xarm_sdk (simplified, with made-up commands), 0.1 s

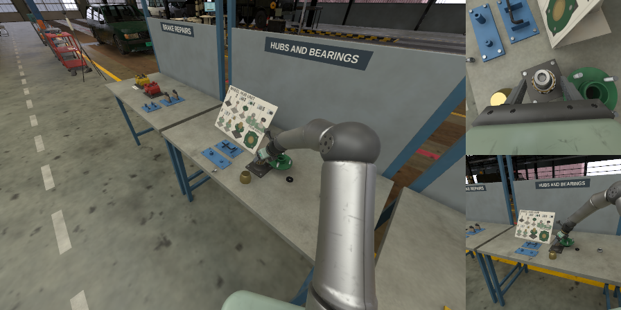R 699 180 82, 40 34 -85, 66 -75 1, 70. Camera 14 170 698, 73 17 -66, 23 -97 0
arm.set_servo_cartesian([698.8, 180.2, 82.1, 179.5, -32.0, 41.4])
arm.set_gripper_position(541)

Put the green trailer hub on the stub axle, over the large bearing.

arm.set_servo_cartesian([682.9, 165.2, 115.2, 179.3, -31.4, 41.5])
